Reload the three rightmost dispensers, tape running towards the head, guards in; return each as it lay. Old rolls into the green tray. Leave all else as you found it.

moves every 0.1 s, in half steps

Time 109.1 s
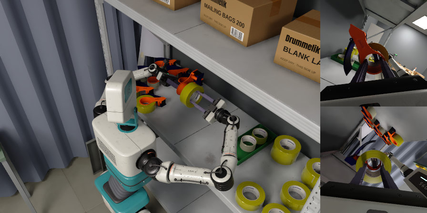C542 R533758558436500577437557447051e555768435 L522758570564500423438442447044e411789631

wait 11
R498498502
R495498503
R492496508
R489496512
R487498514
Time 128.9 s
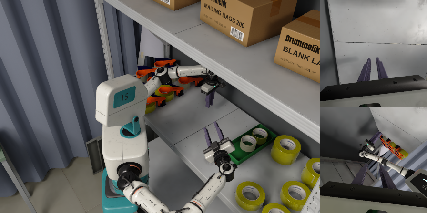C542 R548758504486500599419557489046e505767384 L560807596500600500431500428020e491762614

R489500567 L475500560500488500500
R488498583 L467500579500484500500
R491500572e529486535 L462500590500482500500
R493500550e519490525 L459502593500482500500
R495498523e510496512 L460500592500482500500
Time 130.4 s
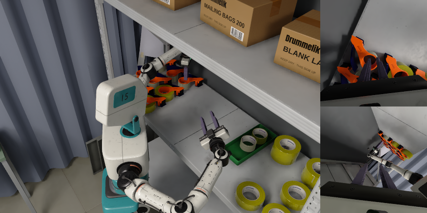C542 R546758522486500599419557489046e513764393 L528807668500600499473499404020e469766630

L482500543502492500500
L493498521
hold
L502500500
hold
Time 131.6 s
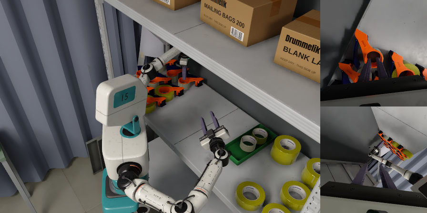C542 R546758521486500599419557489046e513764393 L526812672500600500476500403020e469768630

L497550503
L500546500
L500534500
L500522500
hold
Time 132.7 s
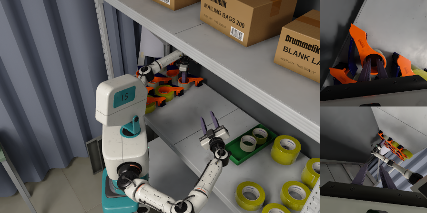C542 R546758521486500599419557489046e513764393 L526823673500600500477500403020e465774633

L500502500
hold
hold
L500498500
L500482500
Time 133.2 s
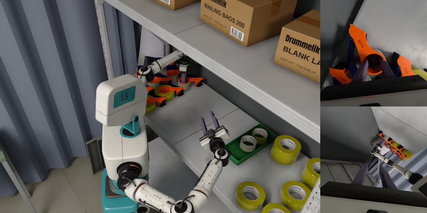C542 R546758522486500599419557489046e513764393 L526823673500600500477500403044e465774633

L500460498
L503434488498502500500
L505420477493504496500
L510430445483506492500e502468490
L512448415476506489500
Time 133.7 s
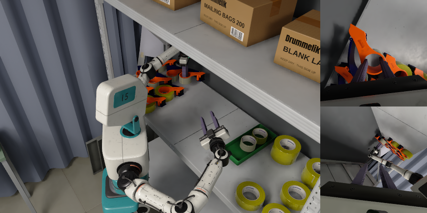C542 R546758521486500599419557489046e513764393 L528806664504600491473492404044e468767630

L512460396470508487500
L514464388468510487500
L517466385467510485500
L517464385465510484500
L515462385464510486500
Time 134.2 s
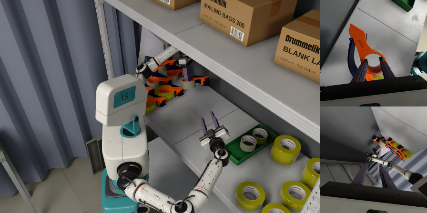C542 R546758521486500599419557489046e513764393 L532796634515591461462469413044e461769633

L515462385464510486500e484510507
L515460385465512484500e482510506
L514460386465510484500e486514507
L514460386465510484500e486516507
L513460386465510484500e490514506
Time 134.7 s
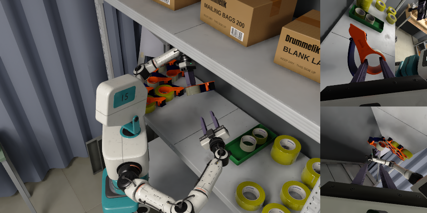C542 R546758522486500599419557489046e513764393 L536785603521572434448451430044e457773635

L513458386465510484500e493512505
L514458388465510484500
L514456388465510484500
L512456390464510486500
L512456390464510486500
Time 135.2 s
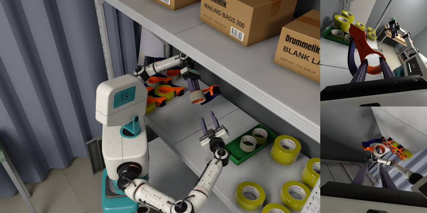C542 R546758522486500599419557489046e513764393 L540774572521544413434440454044e457776635

L512456390465510484500
L512456390465510484500
L511456392465510484500e526510493
L511456394465510484500e533510491
L510460400466508486500e542516487
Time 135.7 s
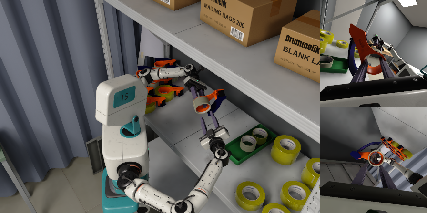C542 R546758521486500599419557489046e513764393 L543762543516512402422440480044e464779634

L509468422474506488500e536514487
L507478448483504492500
L502488474491502496500
L500496492
hold
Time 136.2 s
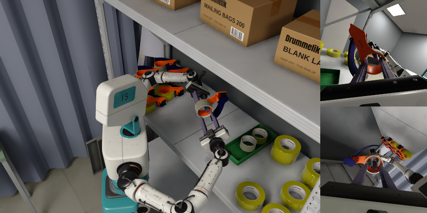C542 R546758522486500599419557489046e513764393 L544758533513501401419442489044e471781631

hold
hold
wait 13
R498500508
R497500516
R496500526
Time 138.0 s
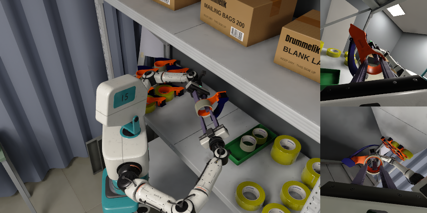C542 R545758524486500599419557489046e514764394 L544758533514501401419442489044e471781631

R495498532
R495500532
R496500526
R498500518
R499500512
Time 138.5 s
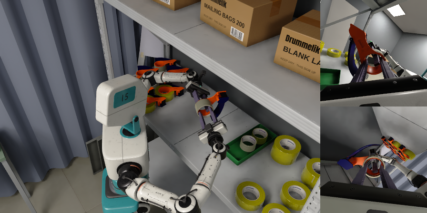C542 R545758530486500599419557489046e517763398 L544758534514500401419442488044e470781632

R496500509
hold
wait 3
R497502505500500500522
R497502503
hold
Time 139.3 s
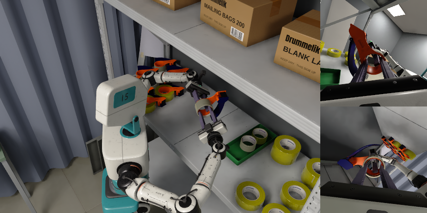C542 R545758531486500599419557489052e517764398 L544758534514500401419442488044e470781632

R498500502
hold
R498500502
R498500500
R501500496 L499500496
R501500494 L500500498
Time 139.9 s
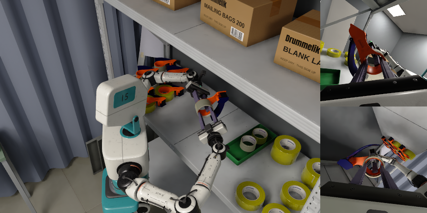C542 R545758530486500599419557489051e517764398 L544758533514500401419442488044e470781632

R504500491 L502500500
R505498485 L501498504500498500500
R506498481500502500500e490492490 L502498509
R509498477 L503498515
R514498472 L506498520498498500500
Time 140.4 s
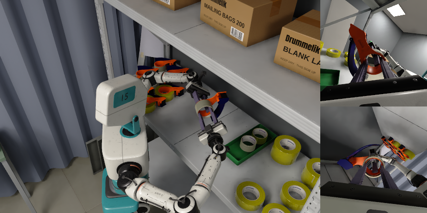C542 R545758528486500599419557489051e516763397 L544758532514500401419442489044e471781631

R517498469 L507498522498496500500
R518496465 L507496526
R519496461502504500500 L506496530
R519496461 L505496534
R521496462 L506496536
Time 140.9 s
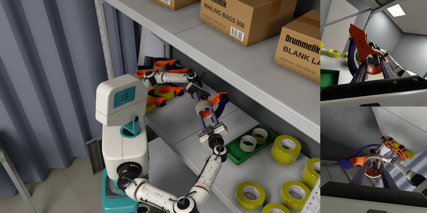C542 R545758527486500599419557489051e515763396 L545758531514500401419442488044e472781631

hold
R518496463
hold
hold
R518496463
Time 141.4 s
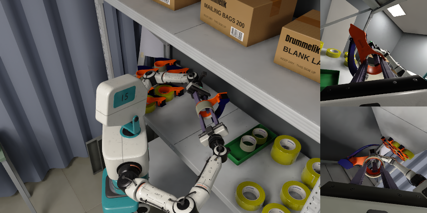C542 R545758526486500599419557489051e515763396 L545758531514500401419442488044e472781631

hold
hold
R518496465
R518496465
R518496463
hold
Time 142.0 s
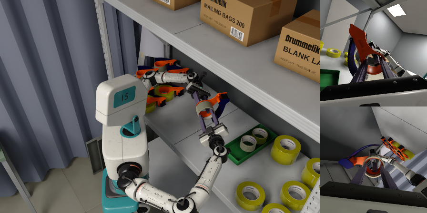C542 R546758526486500599419557489051e515763395 L545758531514500401419442488044e472781631

hold
R518496465
R518496463
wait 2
R518496465
R518494465
R518494463
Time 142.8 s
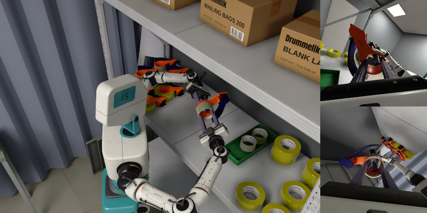C542 R546758525486500599419557489051e514763395 L545758531514500401419442488044e472781631

hold
hold
R518496465
R518496463
hold
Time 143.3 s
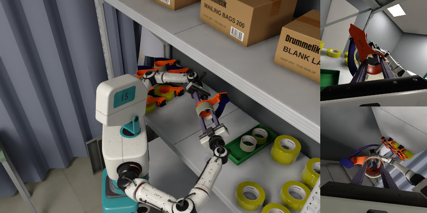C542 R546758524486500599419557489051e514763395 L545758531514500401419442488044e472781631

hold
R518496465
R518496465
R518496463
hold
hold
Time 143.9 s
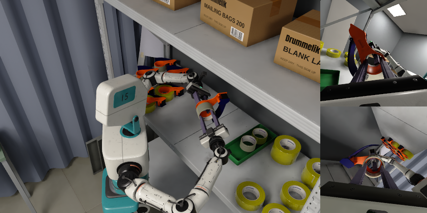C542 R546758524486500599419557489051e514764394 L545758531514501401419442488044e472781631

R518494465
R518494465
R518496463
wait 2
R518494465
R518494465
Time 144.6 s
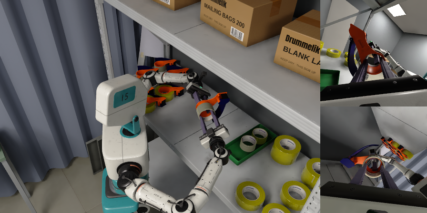C542 R546758523486500599419557489051e514764394 L545758531514500401419442488044e472781631

R518496463
hold
hold
R518494465
hold
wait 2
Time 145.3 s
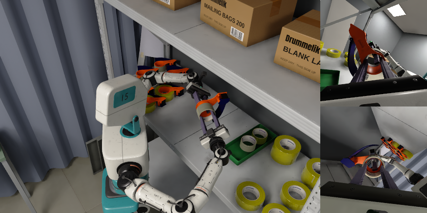C542 R546758522486500599419557489051e513764393 L545758531514500401419442488044e472781631

R517496467
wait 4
R515496467 L505496534498496500500
hold
R515496467502504498500
hold
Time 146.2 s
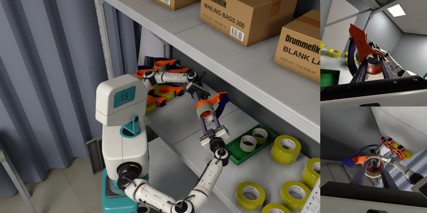C542 R546758522486500599419557489051e513764393 L545758531514500401419442488044e471781631

R517496467
R517496467502504500500
hold
hold
R515496468
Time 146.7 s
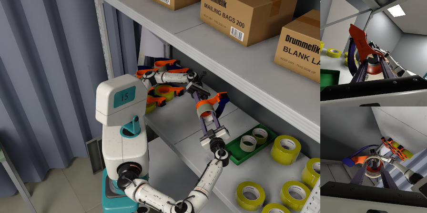C542 R546758521487500599419557489051e513764393 L545758531514500401419442488044e471781631

R515496467
hold
hold
R517496469
R501498484
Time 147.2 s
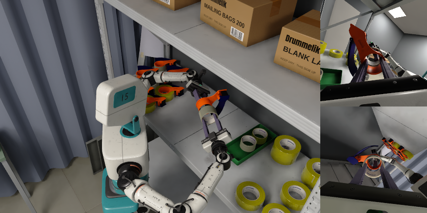C542 R549758517488499599418557491051e511765390 L546758535516500401419442487044e470781632

hold
R500500500
R500500500
hold
R498500498
hold
R500500498
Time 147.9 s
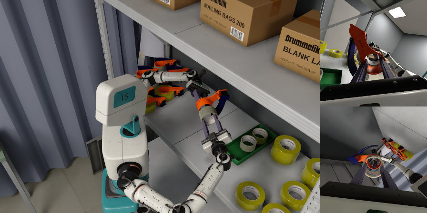C542 R548758516488499599419557491051e511765390 L546758535516500401420442487044e470781632

hold
R500500498
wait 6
R500498498 L498500498
R500498498500498500500 L497500495
R500498498498496500500 L495502493500502498500
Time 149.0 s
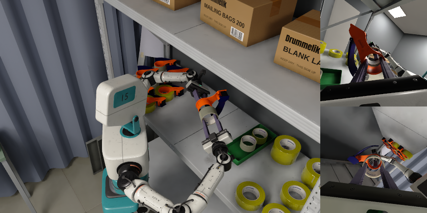C542 R549757515487500599419557490051e511765390 L545758535516500401419442487044e470781632

L494502490500504498500
L494502490
R500500498 L495500493500502500500
hold
hold
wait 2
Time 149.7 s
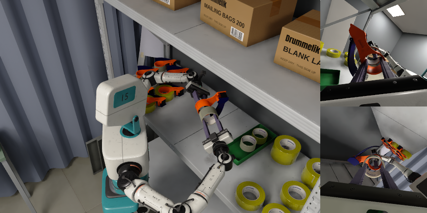C542 R549757515487500599419557489051e511765390 L544758533514500401419442489044e471781631

hold
B500500501
B500500503
B500500507
B500500511
B500500514
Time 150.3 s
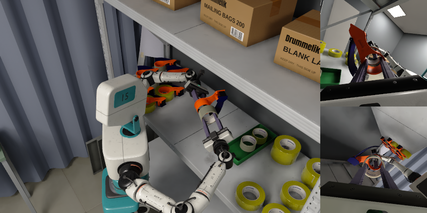C542 R548757518484500599419557487051e513765392 L543758536516500401419442487044e468781632

B500500515
B500500513
B500500510
R500500500 B500500506
hold
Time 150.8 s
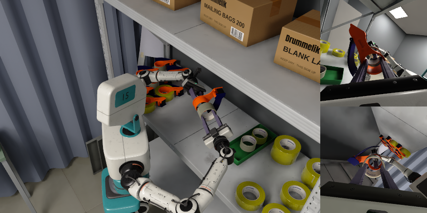C542 R548757523480500598420557484051e518765395 L542758540520500402420442484044e462781633

hold
hold
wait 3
R506506499494500499500
R512516501487500495500
R520528502477500493500
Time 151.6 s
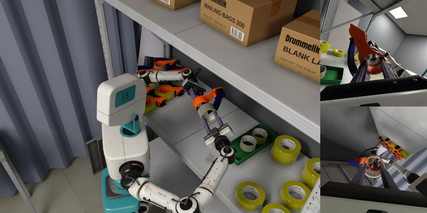C542 R549759522480505598421558481051e518763396 L542758540520500402420442484044e462781633

R529534500469502491500
R533538497466502488500
R535540497464502488500
R535540497464502488500e503450544
R533538497464502488500e502452547
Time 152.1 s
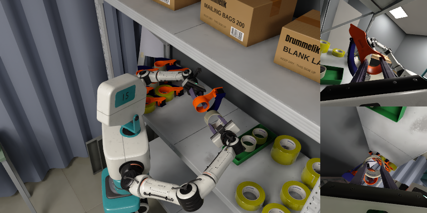C542 R558770522483538591426557463051e519751405 L542758540520500402420442484044e462781633

R533538497464502488500e502458549
R533538497466502488500e503462552
R536538496466500488500
R536538494464500488500
R534538495464502488500
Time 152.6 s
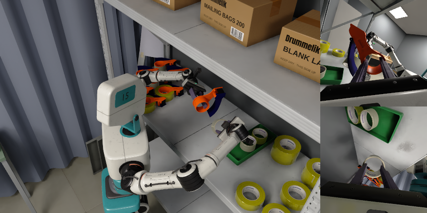C542 R567780521490567573432549445051e520742420 L542758540520500402420442484044e462781633

R534536495466502488500
R534534493466502488500
R537536492464502488500 L500500500
R536534494464502486500e508498565
R534534493466502486500e512508560
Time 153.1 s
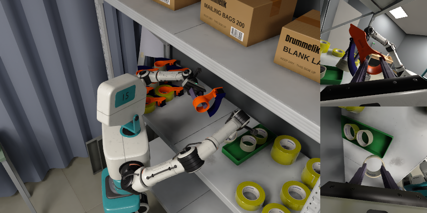C542 R577790519500589546436535432054e521739438 L542758540520500402420442484044e462781633

R535534491466502488500e512514566
R537534492466500488500e509518574
R537532492466500488500e506522575
R535528491466502488500e507528573
R526522493473502490500e504526558
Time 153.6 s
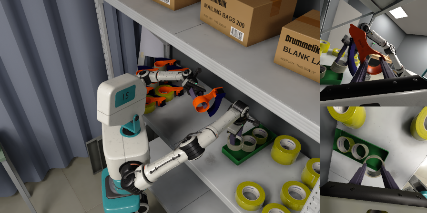C542 R587799516510598515438518423055e524745458 L542758540520500402420442484044e462781633

R517514496483500494500e497518542
R509506498491500496500e499508522
R502502500e499500504
hold
hold
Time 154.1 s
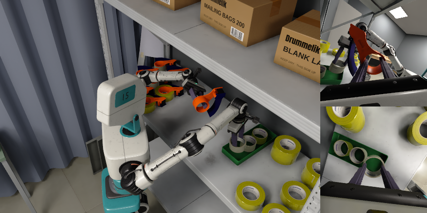C542 R589801516513599507439514422055e524747464 L542758540520500402420442484044e462781633

hold
hold
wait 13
R502510502
R503524503500500502500
R505542503499500506500e515532505
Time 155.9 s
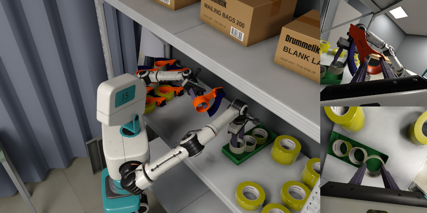C542 R590804516512599507439513422055e524748464 L542758540520500402420442484044e462781633

R505554505497500505500e516538510
R503554503497500505500
R502544502
R500526500500500502500
R498512500
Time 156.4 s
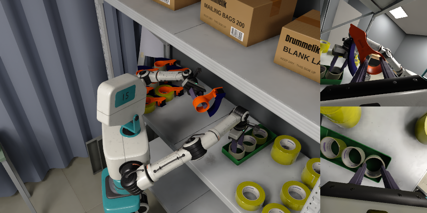C542 R590816517508600505438509422055e528756465 L542758540520500402420442484044e462781633

R500504500
hold
hold
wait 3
R500500500500500500490
R500500500500500500490
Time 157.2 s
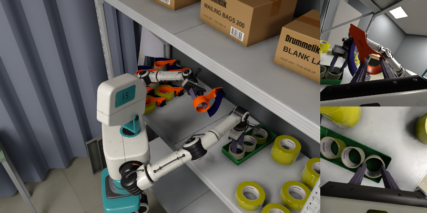C542 R590816517508600505438509422053e528756465 L542758540520500402420442484044e462781633

R500500500500500500490
R498500502500500500485
hold
R500498500
hold
